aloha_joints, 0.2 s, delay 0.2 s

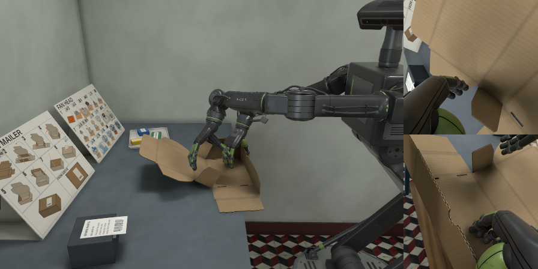R joints 56 32 -63 92 61 -66 12, 515 -80 22, -14 0 -99, 75 66 -10, 82, tips 16 -4 124, 21 94 126, 5 93 124, -13 89 122, -27 89 109. L joints 90 -1 -100 38 68 -87 38, 625 103 108, -35 39 -85, -94 -16 31, 96, tips 15 19 120, 21 -112 121, 4 -112 122, -12 -113 118, -28 -110 98. Torso joints 384. Base. Camera 610 1115 605, 5 -93 -36, -100 -4 -2
[1.578, -0.021, -1.747, 0.670, 1.195, -1.517, 0.670, 1.00, 0.015, 0.019, 0.120, 0.021, -0.112, 0.121, 0.004, -0.112, 0.122, -0.012, -0.113, 0.118, -0.028, -0.110, 0.098, 0.981, 0.566, -1.095, 1.604, 1.068, -1.156, 0.201, 0.86, 0.016, -0.004, 0.124, 0.021, 0.094, 0.126, 0.005, 0.093, 0.124, -0.013, 0.089, 0.122, -0.027, 0.089, 0.109, 0.384, 0.000, 0.000, 0.000]

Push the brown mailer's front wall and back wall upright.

[1.570, -0.041, -1.744, 0.623, 1.201, -1.515, 0.634, 1.00, 0.015, 0.019, 0.120, 0.021, -0.112, 0.121, 0.004, -0.113, 0.121, -0.012, -0.112, 0.118, -0.029, -0.111, 0.098, 0.976, 0.555, -1.104, 1.568, 1.087, -1.167, 0.182, 0.80, 0.015, 0.003, 0.125, 0.021, 0.092, 0.125, 0.004, 0.092, 0.125, -0.013, 0.089, 0.122, -0.027, 0.091, 0.108, 0.384, 0.000, 0.000, 0.000]
